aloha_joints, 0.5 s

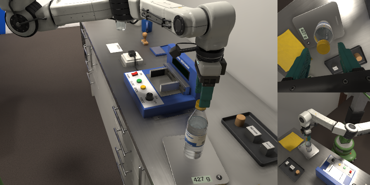R joints 66 100 88 64 83 96 115, 311 -668 255, 0 -2 -100, 91 42 -1, 60. Torso joints 481. Camera -306 -769 684, 73 36 -57, 45 -89 1
[1.152, 1.741, 1.528, 1.112, 1.450, 1.671, 2.006, 0.63, 0.481]

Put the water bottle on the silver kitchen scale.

[1.081, 1.854, 1.449, 1.228, 1.355, 1.764, 1.933, 0.69, 0.481]
